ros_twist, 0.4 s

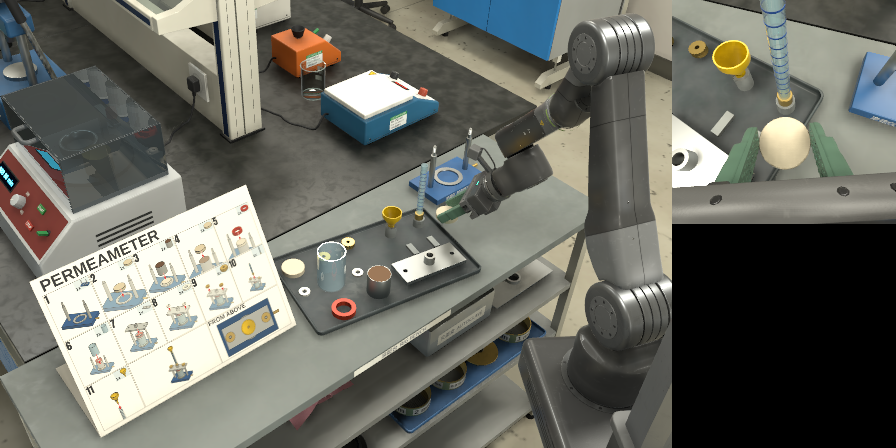R 500 220 74, 33 60 -72, 87 -48 -1, 48. Base. Camera -778 572 1140, 76 -6 -65, -7 -100 1

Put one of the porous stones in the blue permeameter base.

twist: {linear: {x: 0.176, y: -0.149, z: 0.021}, angular: {x: -0.01, y: -0.01, z: -0.26}}
gripper: {position: 0.038}
cmd_vel: {linear: {x: 0.000, y: 0.000}, angular: {z: 0.000}}
